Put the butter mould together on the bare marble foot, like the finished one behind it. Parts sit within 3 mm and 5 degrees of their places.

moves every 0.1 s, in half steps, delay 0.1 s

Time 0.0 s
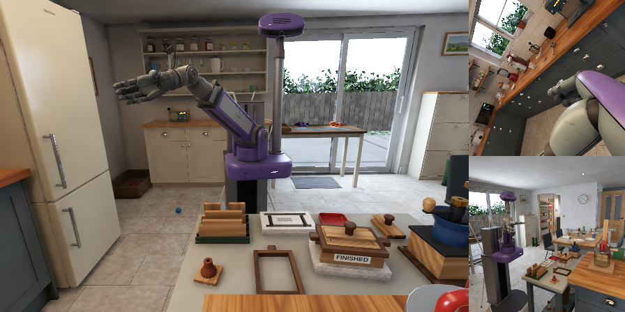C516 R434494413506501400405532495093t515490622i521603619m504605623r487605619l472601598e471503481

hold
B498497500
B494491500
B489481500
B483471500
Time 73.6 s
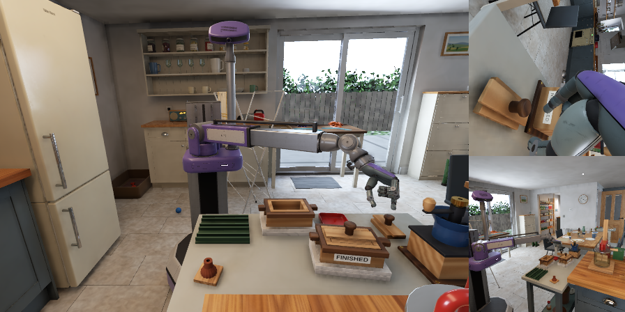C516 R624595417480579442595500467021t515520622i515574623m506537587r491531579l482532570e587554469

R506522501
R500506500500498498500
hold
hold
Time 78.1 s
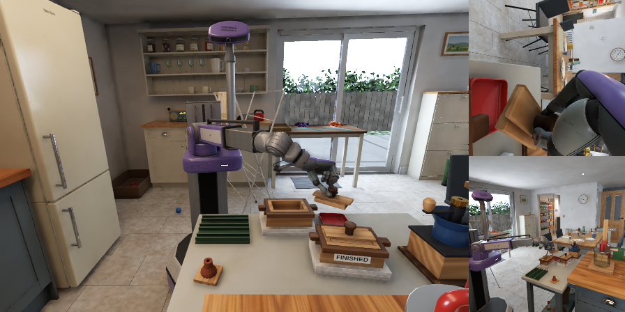C516 R575583421544574450580494560000t515532622i516563622m507532570r492529564l483531556e519546448

R418490504500458498500
R418490504500458498500
R418490502500458498500
R418490504500458498500
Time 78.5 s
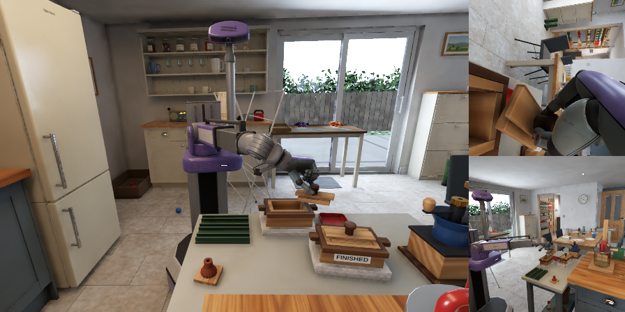C516 R560581422557573462560493579000t515532622i516563622m507532570r492529564l483531556e506546439

R420490502500458498500
R422490502498458498500
R437500501500466500500
R459518503500478500500
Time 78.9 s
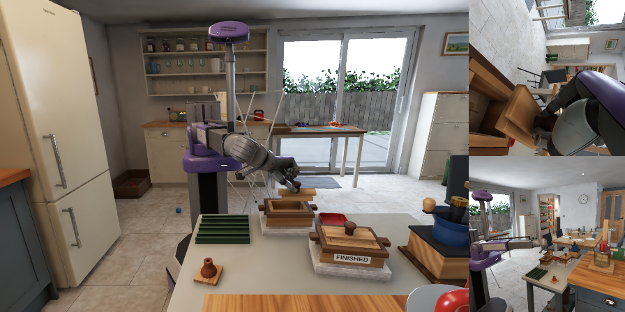C516 R547579423567571478537493593000t515532622i516563622m507532570r492529564l483531556e497545430

R477524502
R491516503
hold
R498498502
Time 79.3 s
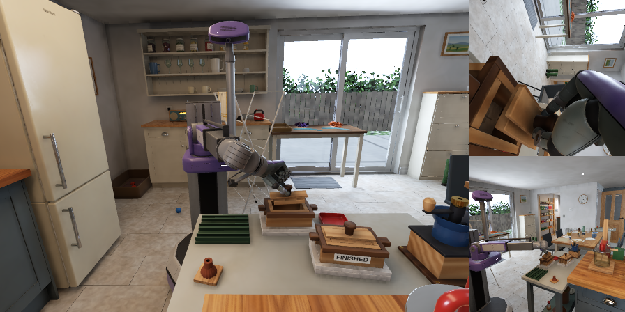C516 R543582423568571483531493595000t515532622i516563622m507532570r492529564l483531556e495548428

hold
R498498502500498502500
R498502502502496502500
R498506500502494502500
R498510500502492500500
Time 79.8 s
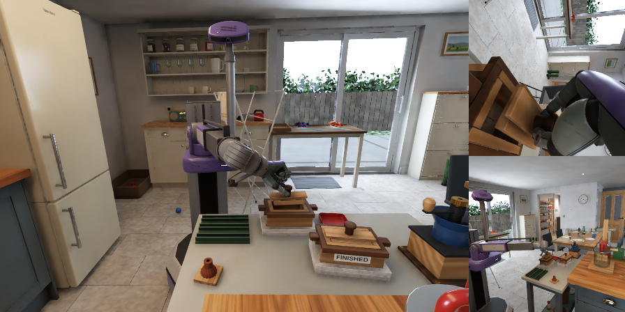C516 R543583423568572484530493595000t515532622i516563622m507532570r492529564l483531556e496548427

R498510502502492500500
R500510502502494500500
R500508502
R498508502
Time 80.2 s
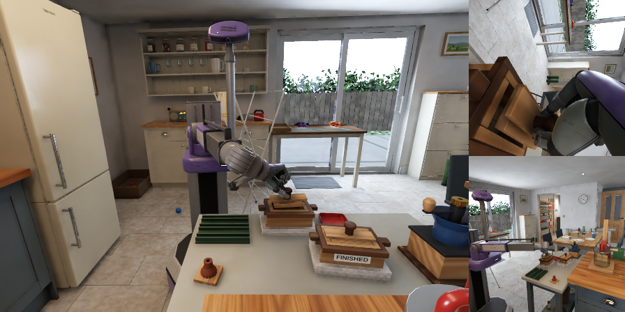C516 R543586423568572488526492596000t515532622i516563622m507532570r492529564l483531556e497550425

R494504499
R492502499500500502500t501511497i502490498
R494502499495500503500
R498506502493500505500
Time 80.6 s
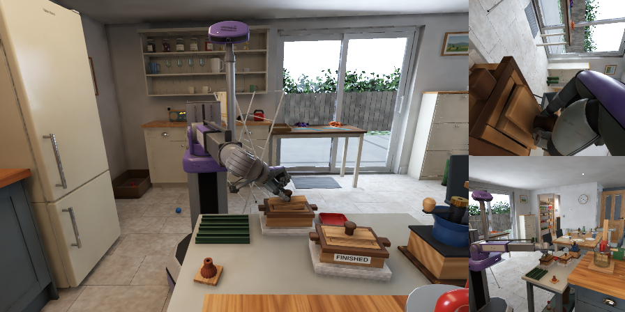C516 R543587422568573488525492596000t515532622i516562622m507532570r492529564l483531556e497551425

R499508504491500506500
R501508506491500506500
R501508506491500506500
R501508506493500505500
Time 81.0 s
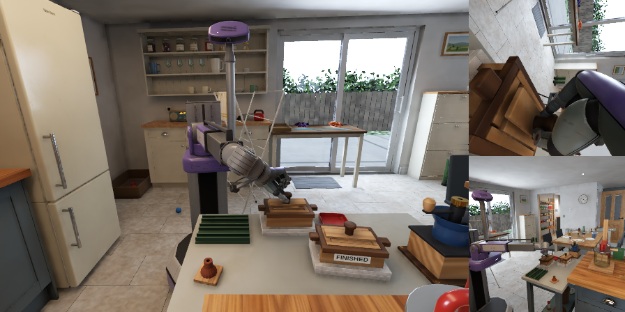C516 R543589423564575484525499597000t515532622i517562622m507532570r492529564l483531556e499551427

R499508504495500503500
R499506504
hold
hold
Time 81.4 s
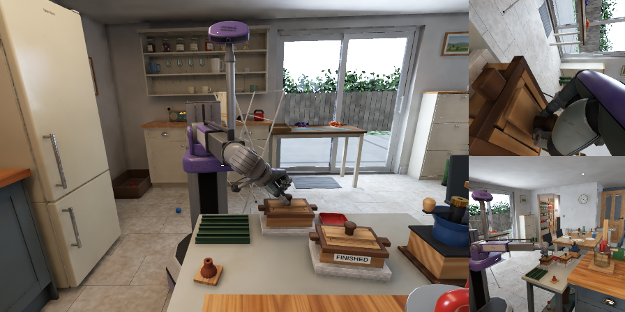C516 R543591423563575482525502597000t515532622i517562622m507532570r492529564l483531556e499551429

R498498502
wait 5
Rt501508498i500495499r500500499
Rt500501500i500499500r500500499
Rt500499500i500501500r499500500l499500500
Rr499500500l499500500
Rt500499499i500501500r500500499l501500500
Ri500501500r501500500l501500500
R498496502t500496500i499504501
Rt500493500i499508500m500500505r499501504l500499505
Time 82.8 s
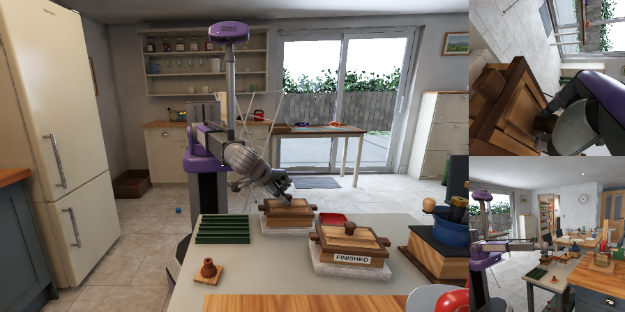C516 R543591423563576482525502597005t514529622i516564623m507532570r493529564l483531556e499551429

Rt500491500i499510500m500502511r499501506l500500509
Rt501490500i500511500m500502508l500500506
Rt501490500i500511500r500500506l500501508
Rt501489500i500511499m500501503r500500506
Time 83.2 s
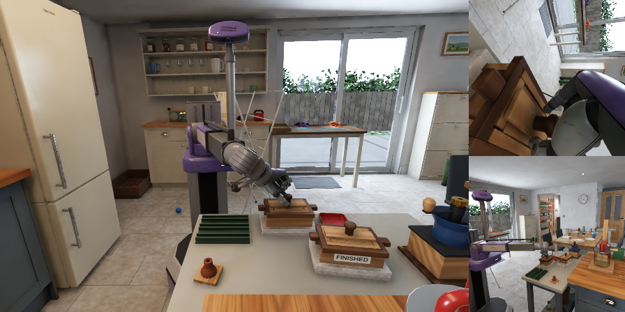C516 R543591423563576482525502597023t515518622i515577623m507534579r492530571l482531563e499551429

Rt500489500i500511499m500501503l500501505
Rt500488500i500511499m500501503r499501503l500502504
Rt500489500i500511498m499502505l500501502
Rt500489500i500510498r500501502l500501502
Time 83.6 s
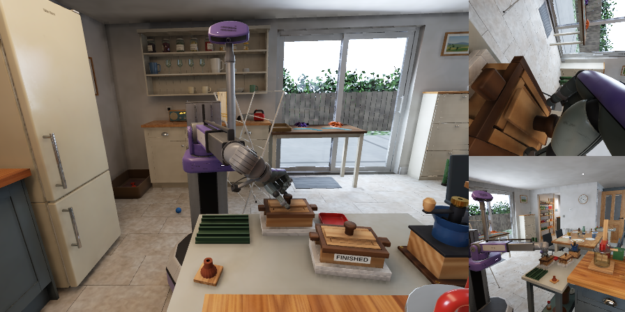C516 R543591423563576482525502597045t515504622i515591622m506535583r491531577l482532569e499551429

Rt500489500i500510498
Rt500490500i500509497l500500502
hold
hold
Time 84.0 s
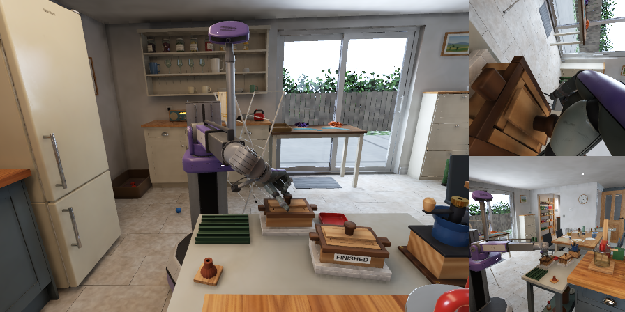C516 R543591423563576482525502597063t515491622i515602619m506536586r492531579l482532570e499551429

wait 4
R498496502
hold
R498488502
R498474502
R497456504
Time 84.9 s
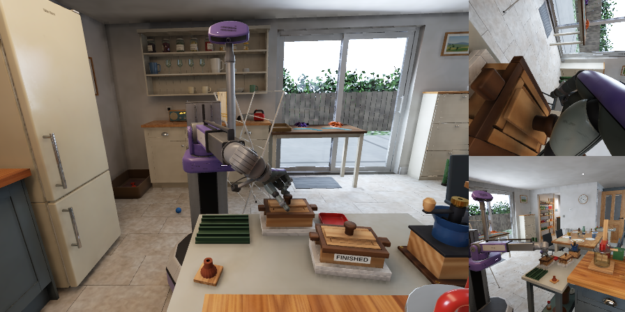C516 R543590423563576482525502597065t515490622i515603618m506536586r492531579l482532571e499549429

R495434505
R489418516
R480416535
R470426554
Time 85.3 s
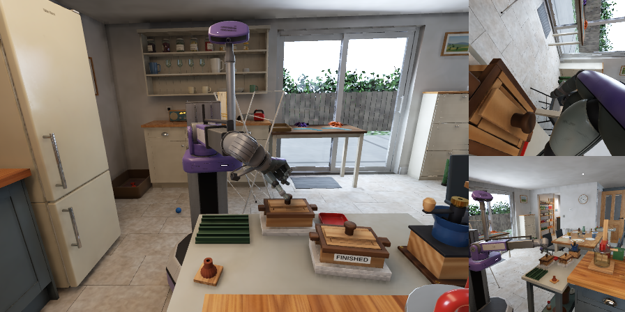C516 R542577425563576482526502597065t515490622i515603618m506536586r492531579l482532571e498538431

R464440565
R465454561
R471466550
R482480531
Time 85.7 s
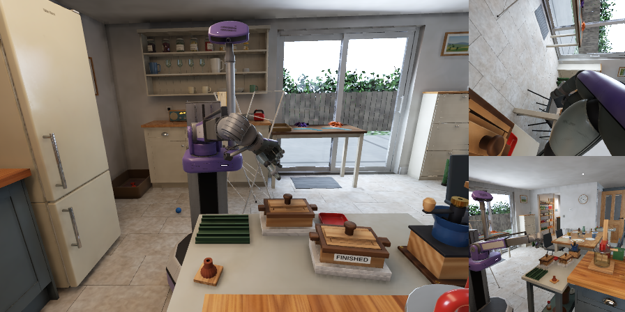C516 R537568434563576482526502597065t515490622i515603618m506536586r492531579l482532571e493531440

R491488517
hold
R498498502
hold
